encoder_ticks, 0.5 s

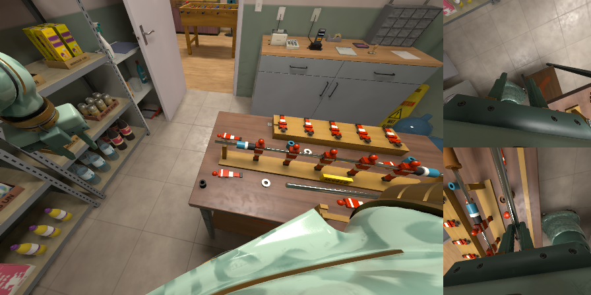R joints -61 22 101 115 131 -135 125, -19 -618 185, 16 -10 -98, -84 51 -19, 13. L joints 80 41 -60 106 125 -140 -51, 499 219 213, 19 6 -98, 32 -95 0, 42. Torso joints 369. Base. Head -23 50. Camera 125 -30 521, 59 -25 -77, -39 -92 0
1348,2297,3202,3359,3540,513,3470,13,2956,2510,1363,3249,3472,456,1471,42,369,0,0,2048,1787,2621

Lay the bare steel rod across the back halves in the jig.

1375,2468,3173,3255,3531,463,3332,0,2954,2510,1364,3249,3471,456,1470,43,370,0,0,2048,1787,2621
